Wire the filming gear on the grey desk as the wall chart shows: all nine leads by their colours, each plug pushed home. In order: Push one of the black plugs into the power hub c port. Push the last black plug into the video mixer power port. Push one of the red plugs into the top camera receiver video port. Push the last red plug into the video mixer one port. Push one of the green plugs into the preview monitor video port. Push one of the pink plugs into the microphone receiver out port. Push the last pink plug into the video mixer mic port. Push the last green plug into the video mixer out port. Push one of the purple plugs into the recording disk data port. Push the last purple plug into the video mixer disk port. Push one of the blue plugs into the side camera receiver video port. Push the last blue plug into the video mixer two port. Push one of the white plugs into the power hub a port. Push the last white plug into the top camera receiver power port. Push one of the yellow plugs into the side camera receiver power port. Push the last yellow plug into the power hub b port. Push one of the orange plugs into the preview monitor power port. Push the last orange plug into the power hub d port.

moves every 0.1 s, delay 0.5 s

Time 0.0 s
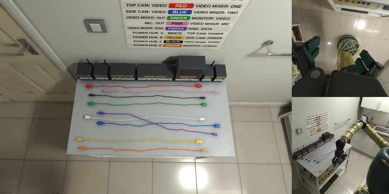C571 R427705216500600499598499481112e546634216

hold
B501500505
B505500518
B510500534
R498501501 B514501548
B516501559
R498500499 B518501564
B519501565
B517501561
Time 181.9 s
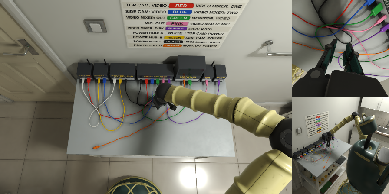C571 R509758326495600507577499564029e592627268

R447501464499472498500e463501518
R448500465499473499500e460501517
R448500465499475499500e457501516
R448500465499476499500e454501515
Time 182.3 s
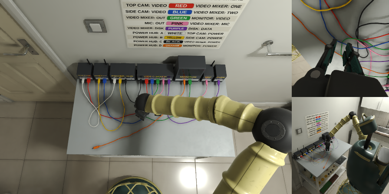C571 R489758313495600503548499588029e579626275

R448500465499478499500e452502513
R449501466499480499500e451503511
R453504469500483499500e452505509
R459508474500487500500e456507508
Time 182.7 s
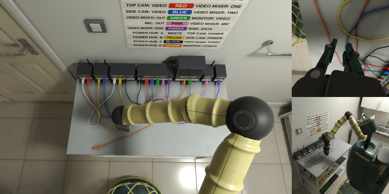C571 R463758295498600501504499600029e561625283

R472516481500491500500e465510508
R484522489500494500500e474513508
R493521496
R498516499
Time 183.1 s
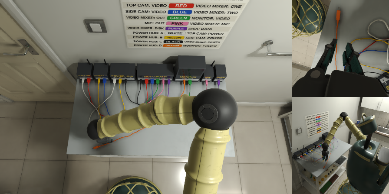C571 R442759281500600500476500597029e538626287

R500508500
R500502500
hold
hold
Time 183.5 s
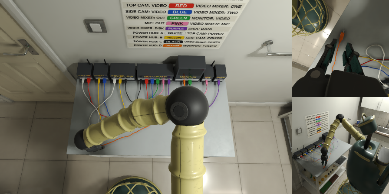C571 R435767276501600500468500595029e525630290

R500508498500500500491
R500515497500501500500
R500515498e494509505
R500512500
R501507500
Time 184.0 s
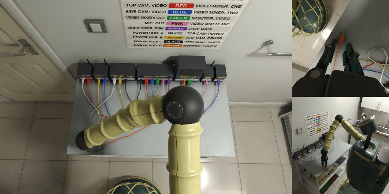C571 R435769276500600500469500595029e524631291

R500503500500500500480
hold
hold
hold
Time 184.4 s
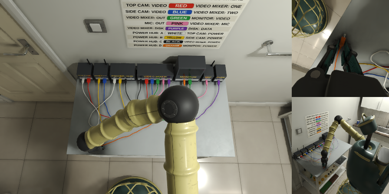C571 R435775276500600500469500595020e521635293

hold
hold
R502493502
R504483503500501500500
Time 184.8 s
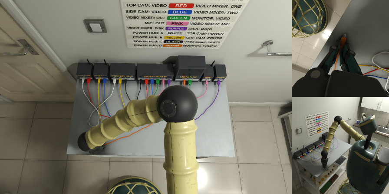C571 R435776276500600500469500595011e521635293

R507472506500506500500e520484492
R511466511500512500500e527481489
R517468525500520500500e533482489
R524475538499527500500e534487490
R527487547499531500500e530493493
R527496550500534500500e523498496
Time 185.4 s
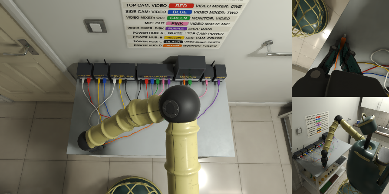C571 R437769277500600500473500596011e526631291

R526499550501536500500e516499497
R525500548501537500500e512498497
R524500547501536500500e508498497
R524500547500536499500e506499498
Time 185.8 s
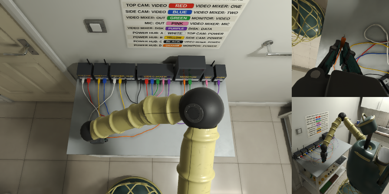C571 R445758290500600500505500600011e541625286

R525500548500537499500e505500499
R526500549501536500500e504501500
R527500550501534500500e503503502
R526501549501531500500e502506504
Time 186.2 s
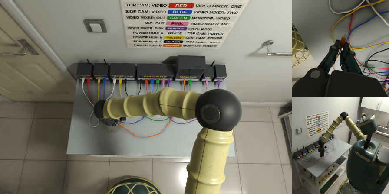C571 R457758312499600500557501582011e547625285

R521506544501526500500e499511507
R516511538501520500500e496514509
R509517528501513499500
R504520519501507499500
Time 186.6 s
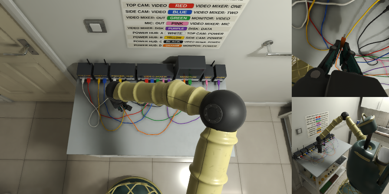C571 R469758336500600499594500533011e550626286

R500517513501503500500
R500512509
R500508506
R499505505
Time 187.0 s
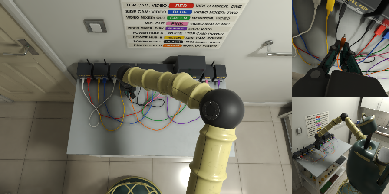C571 R477761352500600500600500503011e549632290

R499502504
R500501502
R500500502
hold
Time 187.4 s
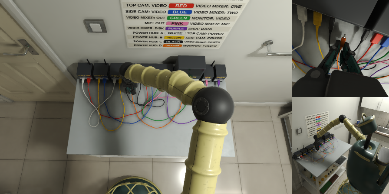C571 R477768358500600500600500499011e546637293

hold
hold
R499499502
R497499506
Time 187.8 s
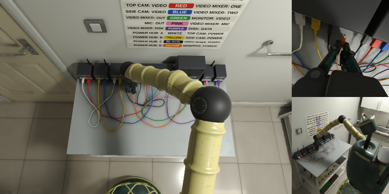C571 R477770359500600500600500499011e546638293

R496500509
R498501510
R500500510
R500499510
